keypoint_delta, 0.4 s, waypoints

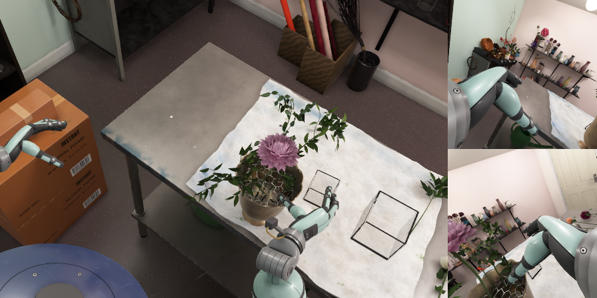R 287 916 510, 0 41 91, 98 -20 9, 96, tips 15 -12 123, 21 106 124, 4 106 125, -13 107 122. L -342 945 647, 87 46 16, 12 13 -98, 96, tips 15 12 123, 21 -106 124, 4 -106 125, -13 -107 122. Camera 2093, 7 82 57, 100 -9 0

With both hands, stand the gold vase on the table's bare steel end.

R505504494494499497494501503 L515505500
